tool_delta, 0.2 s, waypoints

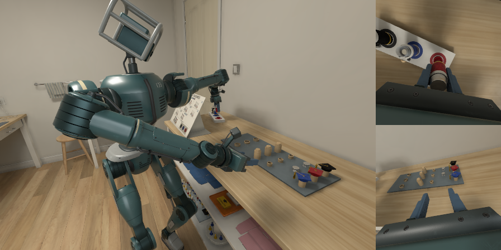R 194 320 512, 78 39 49, 53 2 -85, 48. L 232 381 1376, 17 98 4, 27 0 -96, 33. Base. Camera 484, -2 34 94, 100 5 0

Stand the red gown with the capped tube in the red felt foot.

R500500500 L499498515500503501494 B500500500
